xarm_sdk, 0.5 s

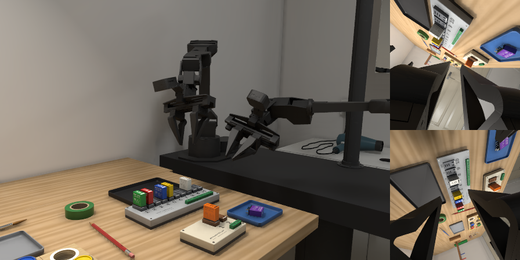R 441 -196 989, 30 21 -93, -6 98 21, 44. L 381 -99 959, 86 -5 -51, -12 95 -29, 18. Camera 1031 377 1148, -73 -67 -16, -68 73 1
right.set_servo_cartesian([441.2, -195.8, 989.5, 167.5, 17.6, 179.5])
right.set_gripper_position(565)
left.set_servo_cartesian([381.3, -98.9, 958.7, -150.7, 54.3, -148.4])
left.set_gripper_position(231)

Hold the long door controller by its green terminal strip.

right.set_servo_cartesian([438.5, -197.7, 991.4, 166.5, 17.8, 179.2])
left.set_servo_cartesian([378.2, -98.9, 963.2, -150.5, 54.2, -148.1])
